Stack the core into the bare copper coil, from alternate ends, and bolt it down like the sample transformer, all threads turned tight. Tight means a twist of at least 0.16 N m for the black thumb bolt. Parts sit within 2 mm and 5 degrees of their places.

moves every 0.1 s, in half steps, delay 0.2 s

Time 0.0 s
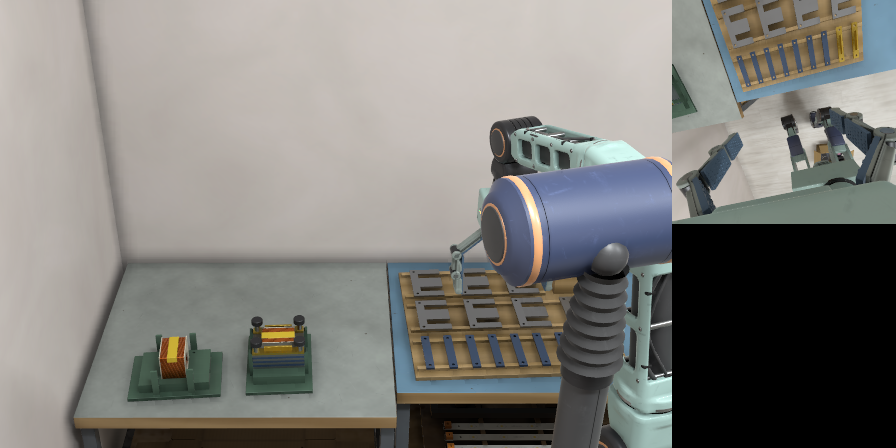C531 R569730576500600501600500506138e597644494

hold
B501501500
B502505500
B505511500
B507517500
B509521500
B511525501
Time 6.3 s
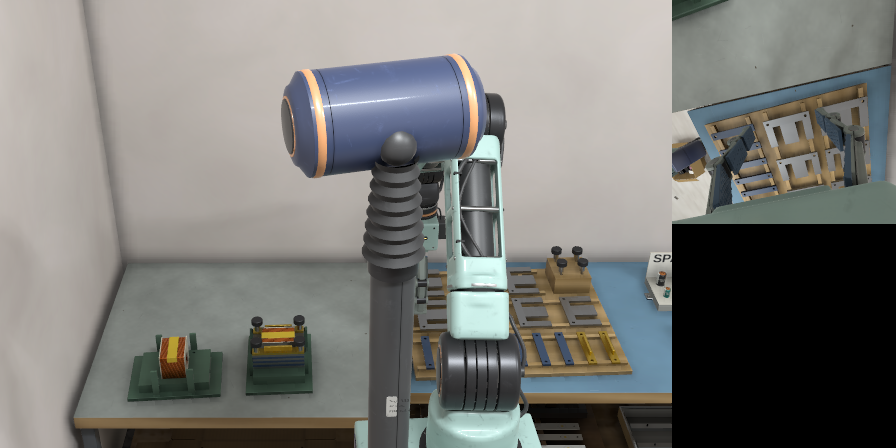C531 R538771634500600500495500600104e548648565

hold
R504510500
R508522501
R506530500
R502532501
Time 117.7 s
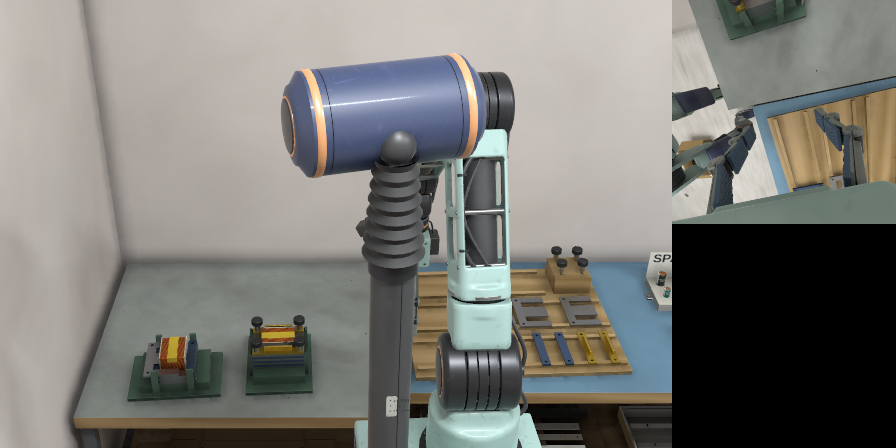C531 R538759602499600500494500600102e549630538

R621500513e531506507
R621500513
R622502511
R620516511501502498500
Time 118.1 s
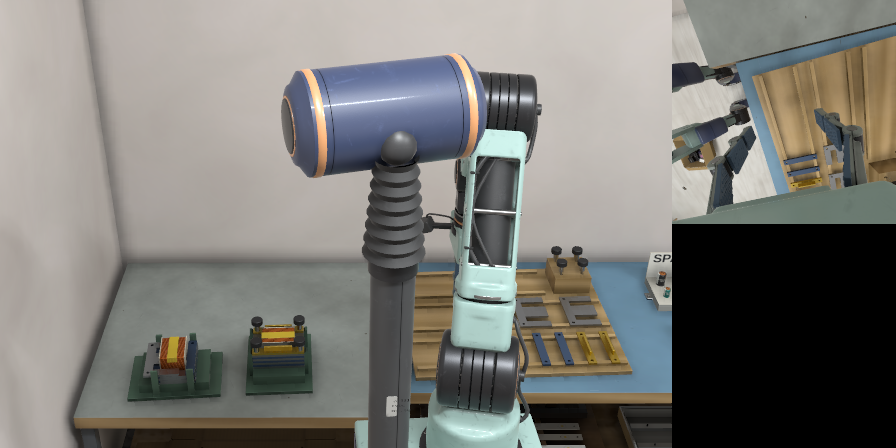C531 R565759605500600500494500600102e557631540

R609532511
R582556509
R551570506
R523562502
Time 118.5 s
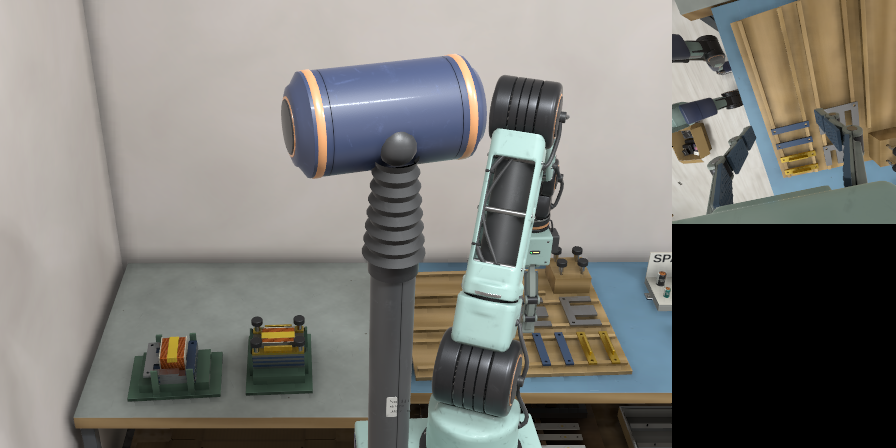C531 R590764607500600500495500600102e568637547

R506542500
R501522498
hold
hold
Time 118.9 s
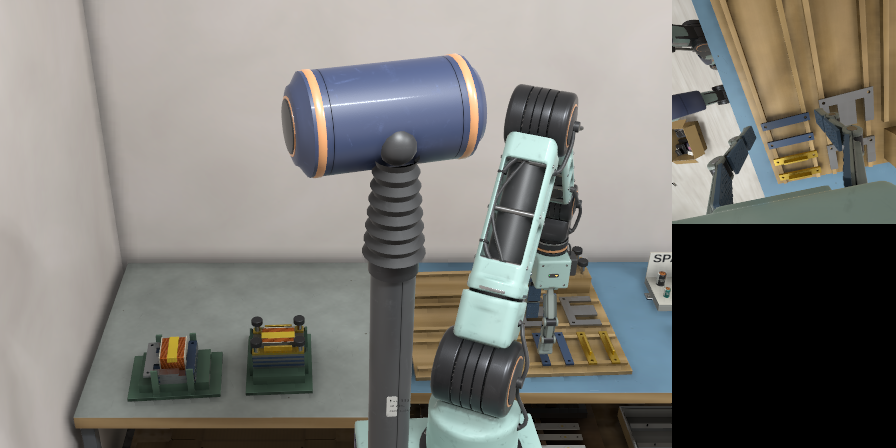C531 R595776607500600500495500600102e572642553

hold
R500510500
R500520500
R498526499
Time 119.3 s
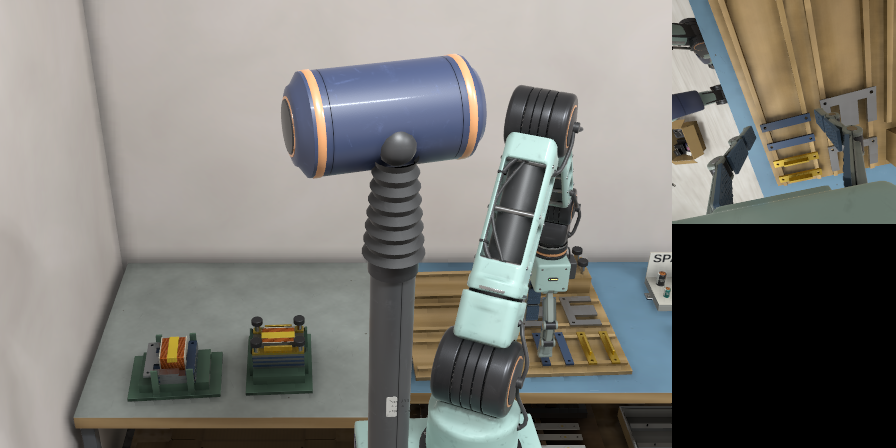C531 R595776607500600500495500600102e572642553

R498526499
R498524499
R500518500
R500512500
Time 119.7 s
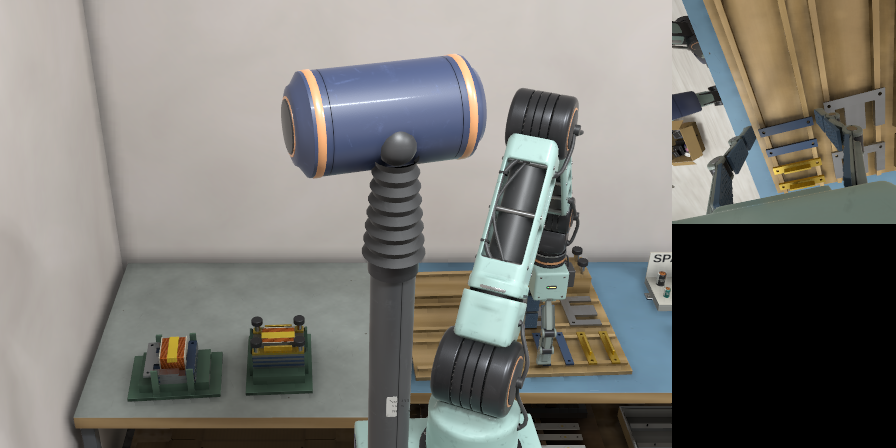C531 R595782607500600500495500600102e573645556

hold
R500500500
R500500500500500500484
R500500500
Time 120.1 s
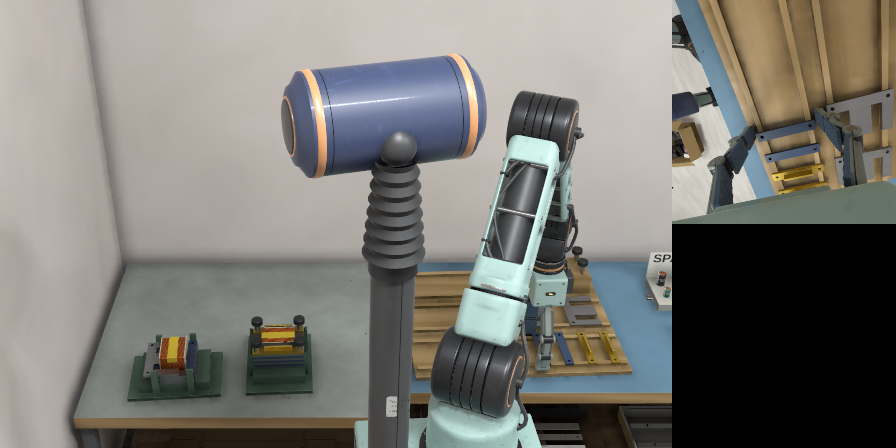C531 R595784607500600500495500600102e573646557

hold
hold
hold
hold
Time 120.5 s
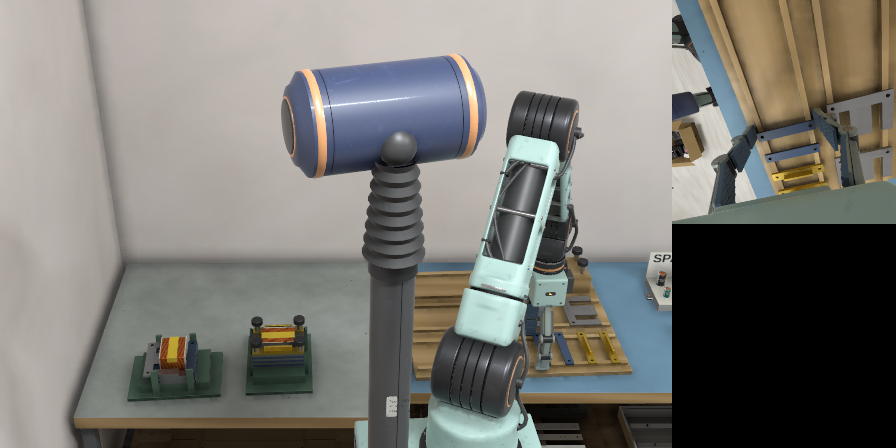C531 R595784607500600500495500600096e573646557

R500482500
R498460499
R492434499
R479416499
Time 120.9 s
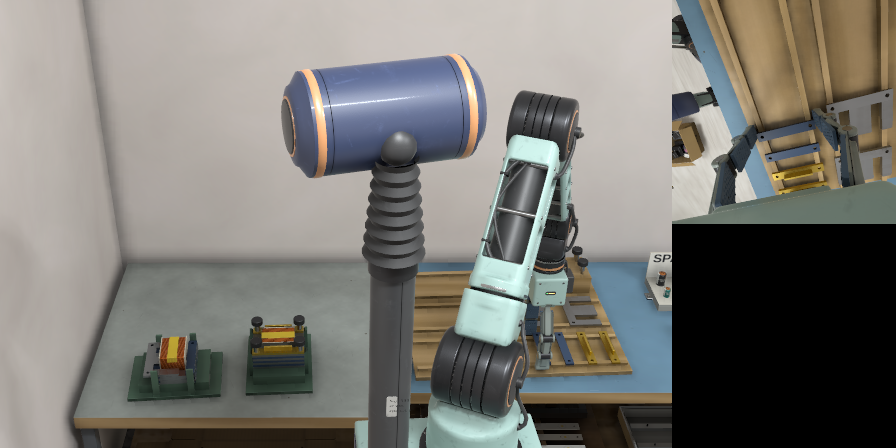C531 R595781607500600500495500600095e572643554

R450412496
R422422492499498502500
R397450491
R385478489
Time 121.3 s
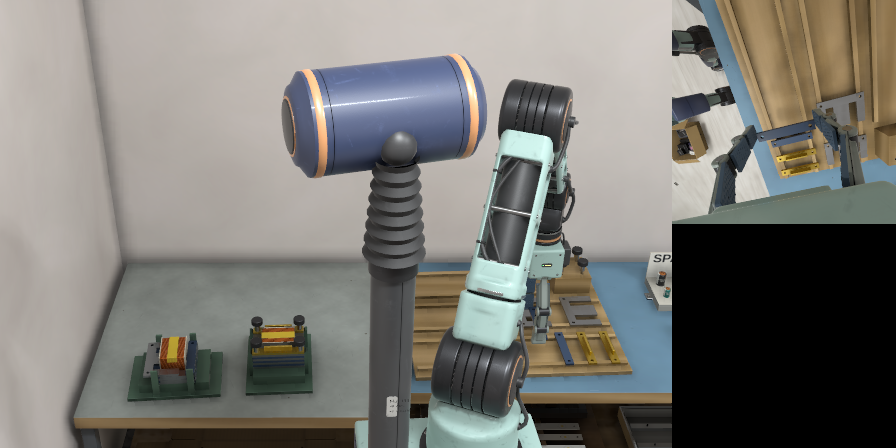C531 R587764606500600500495500600095e564634543

R378494489
R376498488
R376500488
R378500489
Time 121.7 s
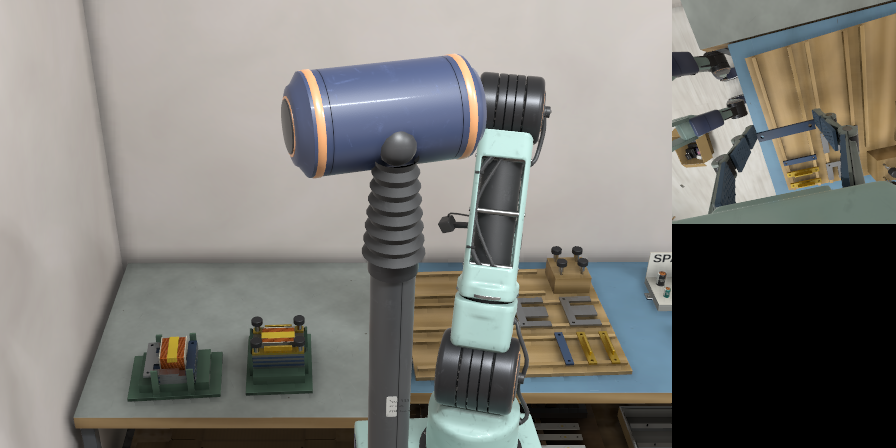C531 R561759604500600500495500600095e554630539

R378500489500498500500
R378500489e454500502
R376500488e454504504
R378500489e457506507
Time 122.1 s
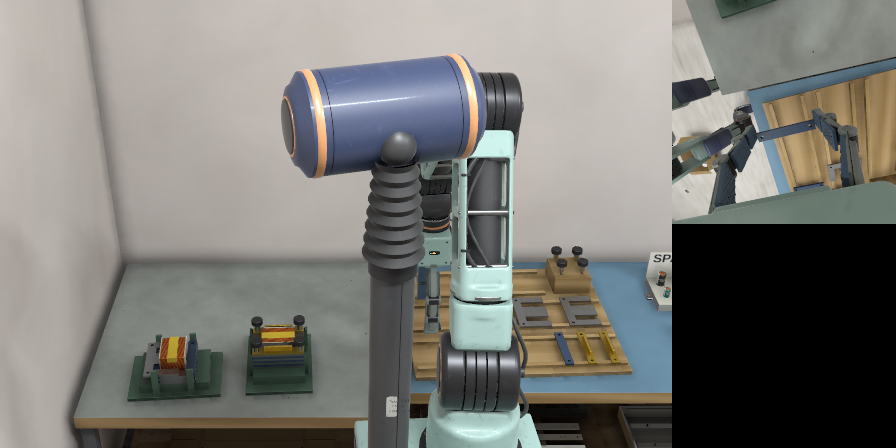C531 R534759602501600500494500600095e545630538

R380500489
R376500488
R378500489
R376500488
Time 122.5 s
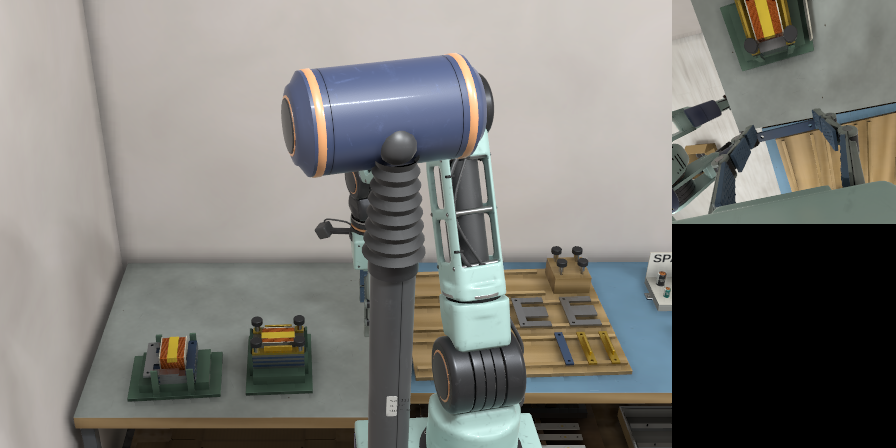C531 R507759599501600500494500600095e534632541

R376500488
R378500491
R378500489499498502500
R378500489
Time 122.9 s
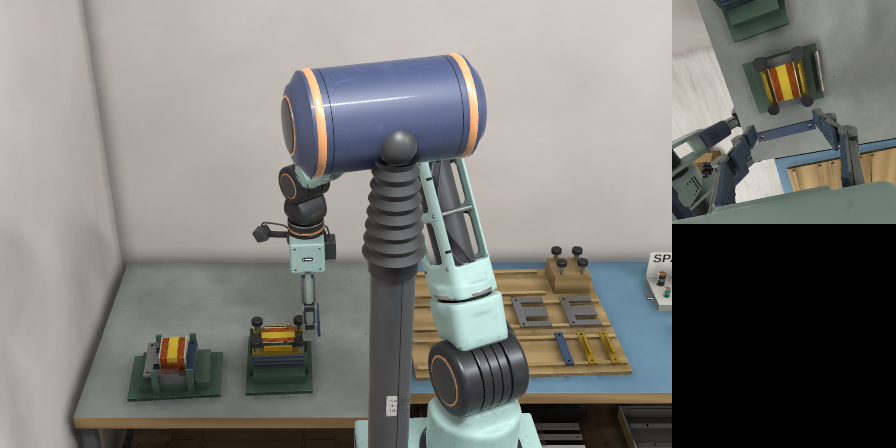C531 R479759597501600500494500600095e522637544

R376500488502498501500
R376500488
R378502489
R378502491
